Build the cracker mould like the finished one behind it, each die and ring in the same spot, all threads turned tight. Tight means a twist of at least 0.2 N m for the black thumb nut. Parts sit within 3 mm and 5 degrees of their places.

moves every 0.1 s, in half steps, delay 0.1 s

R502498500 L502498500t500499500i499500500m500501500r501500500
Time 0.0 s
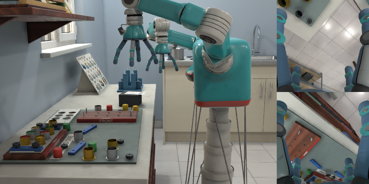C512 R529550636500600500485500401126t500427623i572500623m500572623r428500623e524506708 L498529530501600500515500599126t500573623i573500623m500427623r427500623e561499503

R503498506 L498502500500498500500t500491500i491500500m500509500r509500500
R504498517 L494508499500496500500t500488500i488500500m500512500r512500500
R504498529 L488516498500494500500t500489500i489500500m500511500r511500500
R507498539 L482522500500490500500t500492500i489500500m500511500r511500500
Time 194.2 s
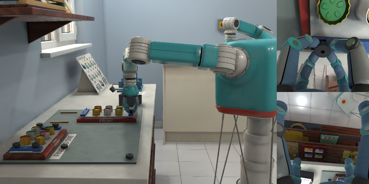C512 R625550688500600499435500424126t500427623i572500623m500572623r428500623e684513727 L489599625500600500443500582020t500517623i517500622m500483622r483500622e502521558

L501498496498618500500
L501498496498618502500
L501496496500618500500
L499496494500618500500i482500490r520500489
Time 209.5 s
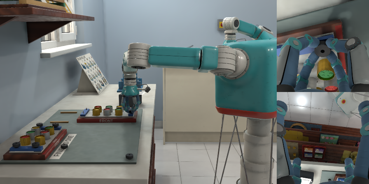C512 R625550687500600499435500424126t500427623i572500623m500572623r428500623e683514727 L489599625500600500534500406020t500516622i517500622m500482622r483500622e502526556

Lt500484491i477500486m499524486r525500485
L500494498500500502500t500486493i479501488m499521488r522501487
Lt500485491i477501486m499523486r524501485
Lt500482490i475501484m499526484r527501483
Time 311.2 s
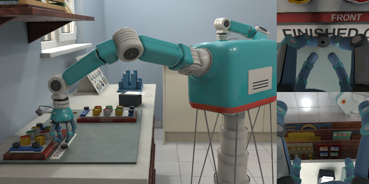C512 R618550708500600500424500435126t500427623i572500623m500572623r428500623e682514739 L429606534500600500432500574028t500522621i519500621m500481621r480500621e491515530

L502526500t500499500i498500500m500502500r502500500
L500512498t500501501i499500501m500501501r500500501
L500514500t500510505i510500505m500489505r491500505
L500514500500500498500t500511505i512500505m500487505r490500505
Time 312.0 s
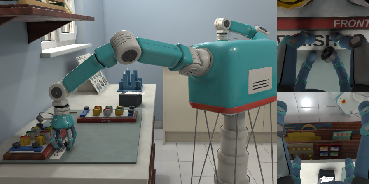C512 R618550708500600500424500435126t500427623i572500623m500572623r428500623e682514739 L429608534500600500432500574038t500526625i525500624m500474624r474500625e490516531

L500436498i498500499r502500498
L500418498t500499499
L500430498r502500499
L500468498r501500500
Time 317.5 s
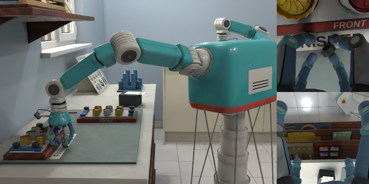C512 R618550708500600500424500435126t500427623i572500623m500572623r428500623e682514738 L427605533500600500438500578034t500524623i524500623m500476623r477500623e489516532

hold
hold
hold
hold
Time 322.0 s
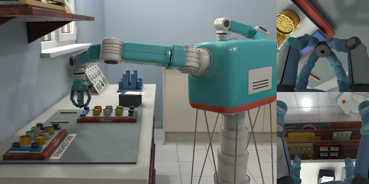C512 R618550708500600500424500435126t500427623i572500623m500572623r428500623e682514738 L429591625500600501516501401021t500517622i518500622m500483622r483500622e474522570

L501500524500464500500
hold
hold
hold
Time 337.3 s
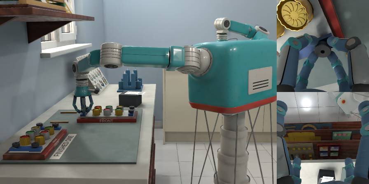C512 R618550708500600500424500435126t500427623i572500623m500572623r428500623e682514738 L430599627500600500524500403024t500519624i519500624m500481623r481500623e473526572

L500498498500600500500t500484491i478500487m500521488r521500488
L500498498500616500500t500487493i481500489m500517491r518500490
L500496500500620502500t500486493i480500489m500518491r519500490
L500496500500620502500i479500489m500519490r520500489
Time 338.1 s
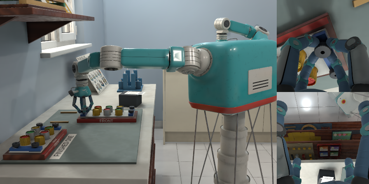C512 R618550708500600500424500435126t500427623i572500623m500572623r428500623e682514738 L430599627500600500401500487020t500517622i517500622m500483622r483500622e473529571

L500496498500622500500
L500496498500622500500t500486492i478500488r521500488e500494500
L500496498500620502500t500484492i477500487m500522488r523500487
L500496498500620502500t500485492i479500488m500520489r521500488
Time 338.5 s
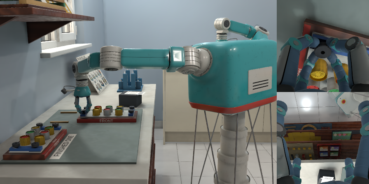C512 R618550708500600500424500435126t500427623i572500623m500572623r428500623e682514738 L430599627500600500428500569020t500517622i517500622m500483622r483500622e473529571

L500496498500620500500t500483490i476500485m500523486r524500485
L500496498500620500500t500481489i474500483m500525485r526500483
L500496498500620502500t500479488i471500481m500527483r529500481
L500496498500620502500t500480488i472500481r528500481
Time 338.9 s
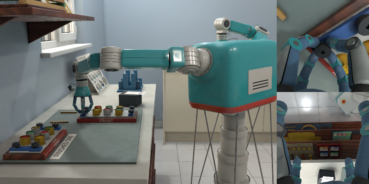C512 R618550708500600499424500435126t500427623i572500623m500572623r428500623e682514738 L430599627500600500508500600020t500517622i517500622m500483621r483500622e473530571

L500496498500620500500
L500496498500622500500i472500482m500526484r528500482
L500496498500622500500
L500496498500620500500
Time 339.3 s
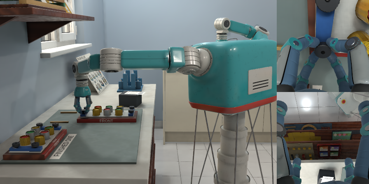C512 R618550708500600499424500435126t500427623i572500623m500572623r428500623e682514738 L430599627500600500583500556020t500517622i517500622m500483621r483500622e473531570

L500496498500620500500
L500496498500620502500
L500496498500620502500t500481488i473500482m500525484r527500483e500494500
L500496498500620500500t500483490i476500485m500522487r523500486
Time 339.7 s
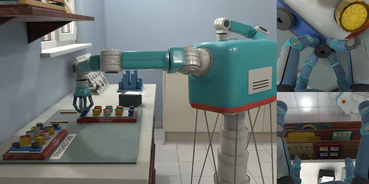C512 R618550708500600500424500435126t500427623i572500623m500572623r428500623e682514738 L430599627500600500592500461020t500517622i517500622m500483622r483500622e473531570

L500496498500612500500t500486492i479500488m500519490r520500489
L500496498500572500500t500483491i476500486m500522488r523500487
L500496498500528500500t500481489i473500483m500525485r526500484
Lt500483490i476501485m500523487r523501486
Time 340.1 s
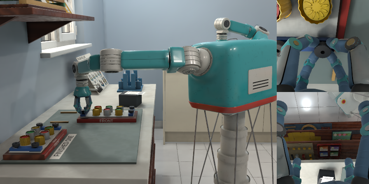C512 R618550708500600499424500435126t500427623i572500623m500572623r428500623e682514738 L430599627500600500567500426020t500517622i517500622m500483622r483500622e473532570

Lt500481489i473501483m500525485r526501484
Lt500485492i478500488m500520489r521500488
L500496498500496500500t500495498i492500497m500507497r508500497
L500496498500490500500t500501500i501500500m500499500r499500500
L500496500500472500500t500502500i502500500m500498500r498500500
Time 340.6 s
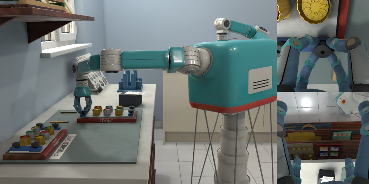C512 R618550708500600499424500435126t500427623i572500623m500572623r428500623e682514738 L430599627500600500570500428022t500518623i518500623m500482622r482500623e473532570

L500496500500452500500t500503500i503500500m500497500r497500500
L502496500500422500500t500503500m500497500r497500500
L502496498502396500500t500502499i502500499
L502496498502386500500m500499500r498500500
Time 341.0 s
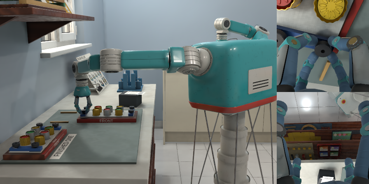C512 R618550708500600500424500435126t500427623i572500623m500572623r428500623e682514738 L430599627500600500594500465028t500521623i521500623m500479622r480500623e473531570

L500496498500382500500t500502500i502500500m500498500r498500500
L502496500500382498500i502500501m500498501r498500501
L502496500500382498500t500502501i502500501r498500501
L500496498500382500500m500498501e500490502
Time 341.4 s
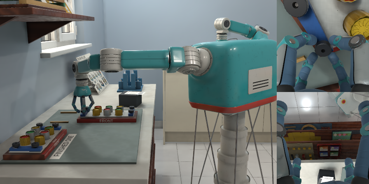C512 R618550708500600499424500435126t500427623i572500623m500572623r428500623e682514738 L430599627500600500587500549032t500523622i523500623m500477623r477500623e473531570

L500496498500382500500r499500500
L500496500500382500500i501500500
L502498500500382500500
L502498498500382500500
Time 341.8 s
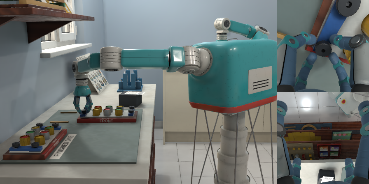C512 R618550708500600500424500435126t500427623i572500623m500572623r428500623e682514738 L430598627500600500519500598034t500524623i524500623m500476623r476500623e473530571

L500496498500382500500
L500496498502382500500
L502498500502382500500
L502498498500382498500
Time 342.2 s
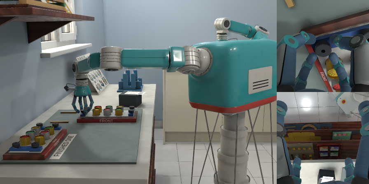C512 R618550708500600500424500435126t500427623i572500623m500572623r428500623e682514738 L430598626499600500436499577034t500524623i524500623m500476623r476500623e473529570

L502498500500382498500
L500496500500382500500e500492502
L500496500500384500500
L500496500500382500500
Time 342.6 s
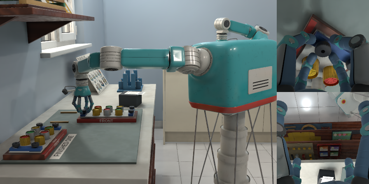C512 R618550708500600500424500435126t500427623i572500623m500572623r428500623e682514738 L430598627500600500400500490034t500524623i524500623m500476623r476500623e473528571

L502498498500382498500
L502498498500382500500
L500498498500382500500
L500496500500382500500
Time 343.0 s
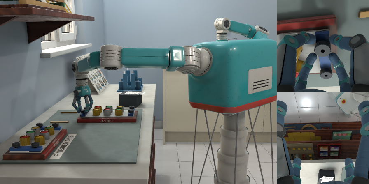C512 R618550708500600500424500435126t500427623i572500623m500572623r428500623e682514738 L430599627500600500435499424034t500524623i524500623m500476623r476500623e473528571

Re500502500 L500496500500382500500e499490504
L502498498502382500500
L502498498502390500500
L500496498500430498500
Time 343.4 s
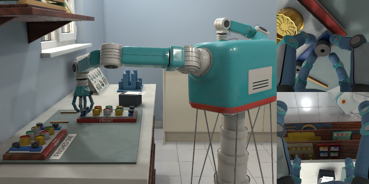C512 R618550708500600499424500435126t500427623i572500623m500572623r428500623e682514738 L430599627499600500525500403034t500524623i524500623m500476623r476500623e473526571

hold
L502498500500496500500
hold
hold
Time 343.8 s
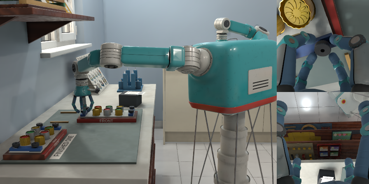C512 R618550708500600500424500435126t500427623i572500623m500572623r428500623e682514738 L430598627500600500536500407034t500524623i524500623m500476623r476500623e473526572

L500498498500504500500t500496500i496500500m500504500r504500500
L500498498500508500500t500495500i495500500m500505500r505500500
L500496498500516500500i495500500m500505500r505500500
L502496498500530500500t500495500i495500500m500505500r505500500
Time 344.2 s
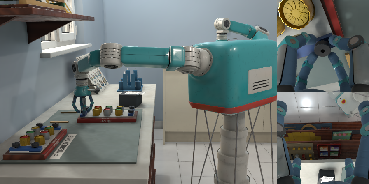C512 R618550708500600500424500435126t500427623i572500623m500572623r428500623e682514738 L430599627500600500532500405027t500520623i521500623m500479623r479500623e473527572

L500496500500564500500t500496499i494500498m500506498r506500498
L500498500500600500500t500488494i482500491m500518491r518500491
L500498500500616500500t500482489i473500483m500527483r527500483
L500496500500620502500t500487493i481500489m500520489r519500489
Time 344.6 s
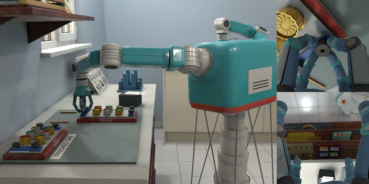C512 R618550708500600500424500435126t500427623i572500623m500572623r428500623e682514738 L430599627500600500477500403021t500517623i518500623m500482623r483500623e473528572

L502496498502620502500t500489494i482500490m500518490r517500490
L502496498500620500500r517500491
L500496498500620500500i483500491
L500496498500620502500r518500490e498498500
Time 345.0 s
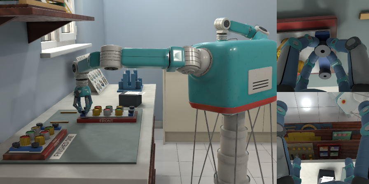C512 R618550708500600500424500435126t500427623i572500623m500572623r428500623e682514738 L430599627500600500410500456021t500517622i517500622m500483622r483500622e473529571

L500496498500620502500t500488494i482500490
L500496498500622502500
L500496498500620500500
L500496498500620500500
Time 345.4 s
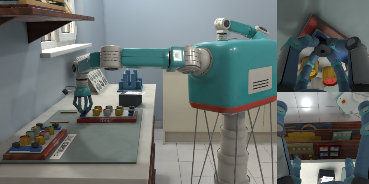C512 R618550708500600500424500435126t500427623i572500623m500572623r428500623e682514738 L430599627500600500414500552021t500517622i517500622m500483622r483500622e473529571

L500496498500620502500t500486493i480500489m500521488r521500488
L500496498500620502500t500484491i477500487m500524486r523500486
L500496498500620500500i476500486m500525485r525500485
L500496498500622500500t500483490i476500485m500525484r525500484
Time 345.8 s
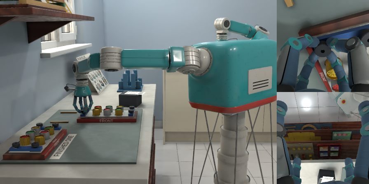C512 R618550708500600500424500435126t500427623i572500623m500572623r428500623e682514738 L430599627500600500475500597020t500517622i517500622m500483622r483500622e473530571

L500496498500622500500e500494502
L500496498500620502500
L500496498502620502500
L500496498500620500500
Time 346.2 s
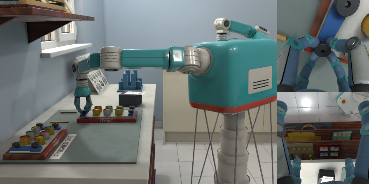C512 R618550708500600500424500435126t500427623i572500623m500572623r428500623e682514738 L430599627499600500560501580020t500517622i517500622m500483622r483500622e473530570

L500496498500620500500t500482490i475500484m500525484r525500484
L500496500500620500500
L500496500500620502500
L500496500500620502500
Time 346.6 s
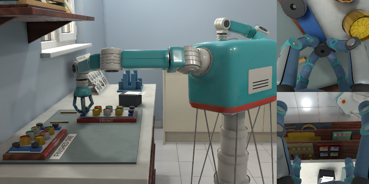C512 R618550708500600500424500435126t500427623i572500623m500572623r428500623e682514738 L430599627500600500600500504020t500517622i517500622m500483622r483500622e473531570

L500496498500620500500
L500496500500612500500
L500496500500572500500
hold
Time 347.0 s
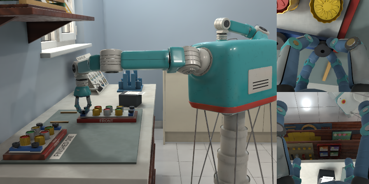C512 R618550708500600500424500435126t500427623i572500623m500572623r428500623e682514738 L430599627500600500571500430020t500517622i517500622m500483622r484500622e473532570

hold
hold
L500496498500496500500t500491495i486500493m500514493r514500493
L500496498500490500500t500501500i499500500m500501500r501500500
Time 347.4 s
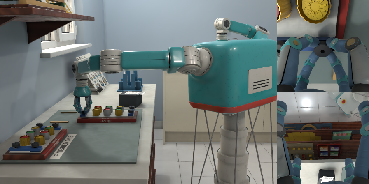C512 R618550708500600500424500435126t500427623i572500623m500572623r428500623e682514738 L430599627500600500568500427020t500517622i517500622m500483622r483500622e473532570

L500496500500474500500t500502500i501500500m500499500r499500500
L500496500500452500500t500502500i502500500m500498500r497500500
L502498498500422500500t500503500i503500500m500497500r497500500
L502498498500398500500m500497500
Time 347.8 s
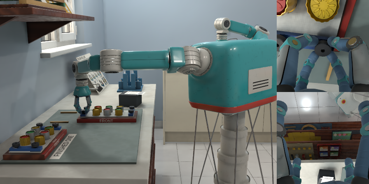C512 R618550708500600500424500435126t500427623i572500623m500572623r428500623e682514738 L430599627500600500585500447025t500520623i520500623m500481623r481500623e473532570

L500498498500384500500r498500500e500490502
L500496498500382500500t500501500i502500500m500498500r498500500
L502496500502382500500t500502500i502500500m500498500r498500500
L502498500502382500500m500498500r498500500
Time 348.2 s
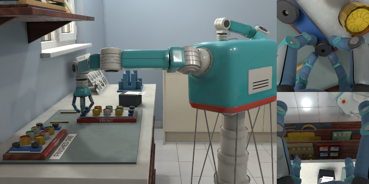C512 R618550708500600499424500435126t500427623i572500623m500572623r428500623e682514738 L430599627500600500592500539031t500522623i522500623m500478623r478500623e473530570

L500498498500382498500r498500500
L500496498500382498500i501500500
L502496500500384500500
L502496500500382500500m500499500
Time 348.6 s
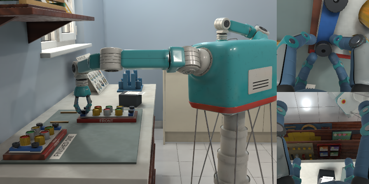C512 R618550708500600500424500435126t500427623i572500623m500572623r428500623e682514738 L430599627500600500530500595033t500523623i524500623m500477623r476500623e473530570

L502498498500382500500
L500498498500382500500
L500498498500382500500
L500498500500382498500e499490504
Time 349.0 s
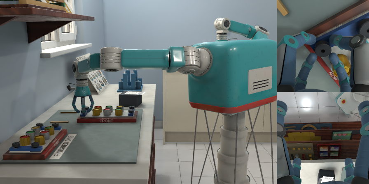C512 R618550708500600500424500435126t500427623i572500623m500572623r428500623e682514738 L430599627499600500446500584034t500523623i524500623m500476623r476500623e473530570

L502498500500382498500
L500496500500382500500
L502496498500382500500
L502496498500382500500
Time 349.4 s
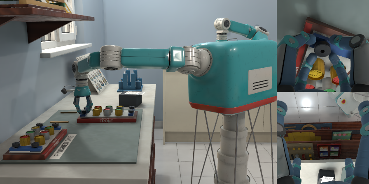C512 R618550708500600500424500435126t500427623i572500623m500572623r428500623e682514738 L430599627500600500401500512034t500523623i524500623m500476623r476500623e473528571

L502496500500384500500
L500498500500384500500
L500498498500382500500
L500498498500380498500
